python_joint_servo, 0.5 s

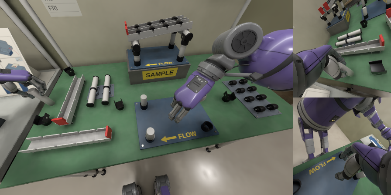R joints 86 71 -52 132 118 -81 -59, 305 -168 980, 2 1 -100, -44 90 0, 55, tips 15 12 125, 24 81 125, 6 82 126, -10 40 66. L joints 101 68 -69 70 115 -75 -63, 535 403 948, 0 0 -100, -50 86 0, 20, tips 15 -27 124, 24 -59 126, 6 -64 125, -10 -40 61. Torso joints 405. Base. Head -11 52. Camera 169 -15 1277, 60 -12 -79, -20 -98 0
right.servo_j([1.500, 1.240, -0.907, 2.307, 2.062, -1.412, -1.022])
right.gripper.move(0.055)
right.move_thumb(0.015, 0.012, 0.125)
right.move_index(0.024, 0.081, 0.125)
right.move_middle(0.006, 0.082, 0.126)
right.move_ring(-0.010, 0.040, 0.066)
left.servo_j([1.757, 1.192, -1.196, 1.218, 2.002, -1.300, -1.106])
left.gripper.move(0.020)
left.move_thumb(0.015, -0.027, 0.124)
left.move_index(0.024, -0.059, 0.126)
left.move_middle(0.006, -0.064, 0.125)
left.move_ring(-0.010, -0.040, 0.061)
torso.move(0.405)
base.move(0.000, 0.000, 0.000)
head.move(-0.199, 0.913)

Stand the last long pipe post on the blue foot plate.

right.servo_j([1.415, 1.493, -0.875, 2.198, 2.144, -1.344, -1.184])
right.gripper.move(0.054)
right.move_index(0.023, 0.081, 0.125)
right.move_middle(0.006, 0.081, 0.126)
left.servo_j([1.893, 1.235, -1.226, 1.401, 1.997, -1.349, -0.937])
left.gripper.move(0.005)
left.move_thumb(0.017, -0.041, 0.120)
left.move_index(0.022, -0.051, 0.123)
left.move_middle(0.006, -0.056, 0.122)
left.move_ring(-0.010, -0.041, 0.057)
torso.move(0.404)
head.move(-0.201, 0.913)
